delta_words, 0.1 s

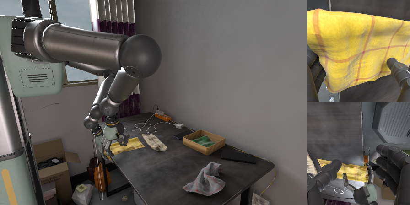R -190 391 736, -1 95 32, -82 17 -54, 60, tips 0 -39 145, 23 38 147, 0 38 147, -23 37 147. L -271 522 947, 40 89 24, 76 -46 46, 98, tips 0 59 145, 23 -58 147, 0 -57 147, -23 -58 147. Base. Camera 1255, -1 23 97, 100 4 0

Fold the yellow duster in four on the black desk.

R right 0 open 1t500500500i500500500m500500500r500500500 L left 2 up 7 tipaway 0 close 8t500496500i500504500m500505500r500504500 B500500500
